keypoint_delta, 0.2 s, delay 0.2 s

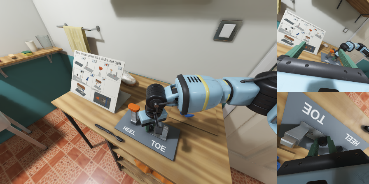R 59 439 254, -1 100 0, -95 -1 -30, 28. L -360 176 157, 58 7 81, 79 -26 -55, 110. Base. Camera 469, 0 64 77, 100 0 0

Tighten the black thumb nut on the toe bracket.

R500500501471500473529500523 L500500500 B500500500
